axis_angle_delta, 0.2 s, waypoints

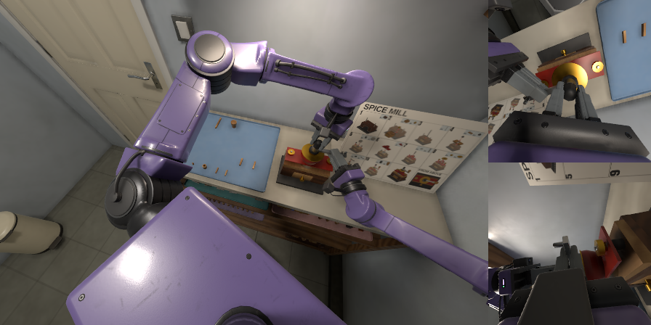R 573 14 179, 67 74 0, 0 0 -100, 7. L 547 75 213, 0 0 -100, 12 99 0, 25. Base. Head 40 58. Camera 103 44 662, 41 34 -85, 64 -77 0

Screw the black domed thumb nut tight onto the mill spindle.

right position: 0.0 0.0 0.0; rotation: -0.25 -0.77 -0.59 0.1; gripper: 0.0
left position: 0.0 0.0 -0.5; rotation: 0.00 0.00 -1.00 36.5; gripper: 0.0
base: 0.0 0.0 0.0
